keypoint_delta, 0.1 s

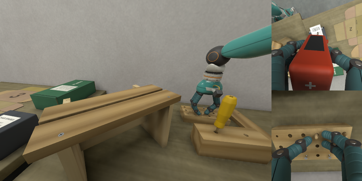R 303 251 371, 1 100 -1, -98 1 21, 19, tips 0 -18 145, 12 18 147, -12 17 147. L -446 -134 166, 4 100 -4, -83 5 55, 34, tips 0 24 143, 12 -28 146, -12 -28 146. Base. Head 0 22. Camera 1069, 0 38 93, 100 0 0

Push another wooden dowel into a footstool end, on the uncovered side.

R500503500504500499495500501t500499500i500501500m500500500 L500499500513499492488501508t500458475i500540482m500540482
